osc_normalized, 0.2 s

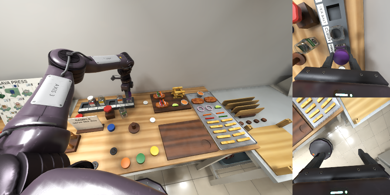R 362 -507 268, 0 0 -100, 0 -100 0, 110. L 610 352 105, 0 1 -100, 97 23 0, 47. Base. Head 20 44. Camera 133 27 620, 67 25 -70, 34 -94 0

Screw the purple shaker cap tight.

[0.000, 0.000, 0.000, 0.000, 0.000, 0.000, -1.00, 0.003, 0.004, -0.001, -0.006, -0.011, -0.013, -0.03, 0.000, 0.000, 0.000, 0.000, 0.000]
